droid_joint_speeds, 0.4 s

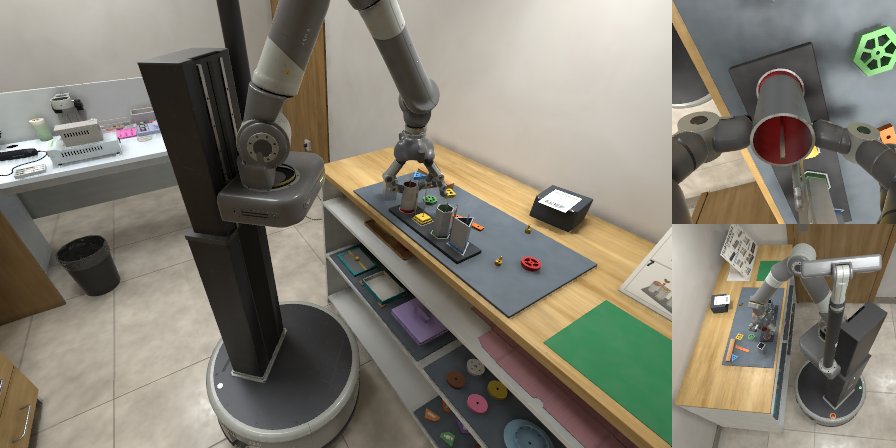R joints -18 18 15 129 -18 37 8, 410 224 94, 2 2 -100, 92 38 3, 38, tips 0 -33 158, 30 95 176, 0 29 160, -30 96 176. Torso joints 774. Base. Camera 406 -703 605, -20 79 -58, 97 23 -2

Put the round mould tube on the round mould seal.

[-0.01, 0.02, -0.01, 0.00, 0.00, -0.03, 0.02, 0.72, 0.000, -0.025, 0.006, 0.000, 0.000, 0.000, 0.000, 0.035, 0.011, 0.000, 0.000, 0.000, 0.000, 0.000, 0.000, 0.000]
